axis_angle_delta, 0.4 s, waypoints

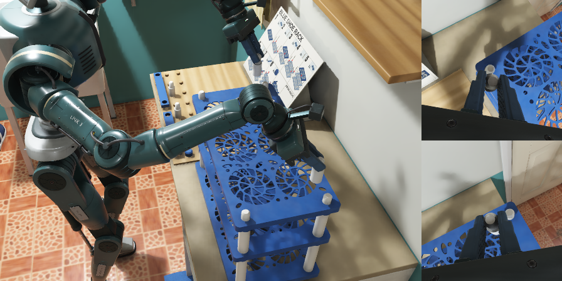R 666 -489 415, 67 -8 -74, -12 -99 -1, 18. L 604 -69 415, 46 -33 -82, -59 -81 0, 17. Base. Camera 390 -1112 1086, 5 73 -69, 100 -8 -1

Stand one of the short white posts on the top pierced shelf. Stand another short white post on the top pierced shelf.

right position: 2.2 -3.1 -1.5; rotation: -0.77 -0.59 0.23 0.4; gripper: 0.0
left position: 2.4 -1.9 -1.2; rotation: 0.30 -0.95 0.07 0.1; gripper: 0.0
base: 0.0 0.0 0.0
